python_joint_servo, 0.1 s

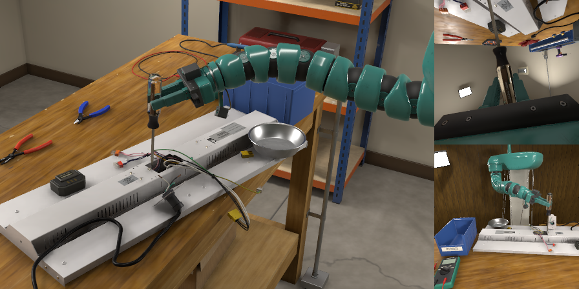R joints -41 28 -4 4 56 -16 -62, 565 582 226, 0 96 -29, -100 -1 -4, 25. Torso joints 696. Camera -632 849 808, 82 -29 -49, -31 -95 3
arm.servo_j([-0.713, 0.492, -0.075, 0.067, 0.973, -0.282, -1.077])
arm.gripper.move(0.025)
torso.move(0.696)

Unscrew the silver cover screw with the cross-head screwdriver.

arm.servo_j([-0.720, 0.469, -0.122, 0.116, 0.586, -0.258, -0.648])
arm.gripper.move(0.000)
